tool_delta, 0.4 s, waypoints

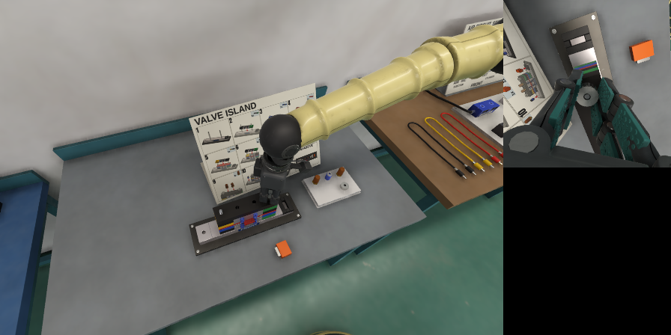R 61 556 305, -1 100 0, -24 0 -97, 23. Base. Camera 1544, 1 82 58, 100 -2 0

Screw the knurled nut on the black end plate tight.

R500499500499500595477 B500500500
